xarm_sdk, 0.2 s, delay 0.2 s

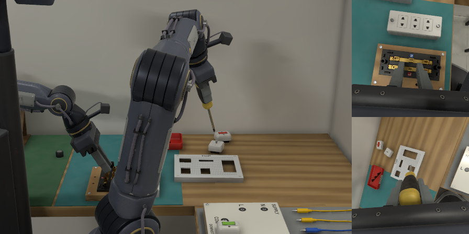R 443 -254 292, 49 -7 -87, -67 -66 -33, 29. L 406 13 63, 19 -46 -87, -93 -38 -1, 24. Base. Camera -839 -609 726, 89 30 -35, 32 -95 0
right.set_servo_cartesian([443.2, -253.8, 291.8, -159.2, -22.0, -53.7])
right.set_gripper_position(223)
left.set_servo_cartesian([405.5, 13.4, 62.9, -179.6, -29.7, -68.1])
left.set_gripper_position(184)
base.move(0.0, 0.0, 0.0)

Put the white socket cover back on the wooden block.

right.set_servo_cartesian([443.1, -254.1, 291.9, -159.1, -22.0, -53.7])
right.set_gripper_position(0)
left.set_servo_cartesian([410.1, -19.7, 78.1, -181.4, -24.2, -44.1])
left.set_gripper_position(493)
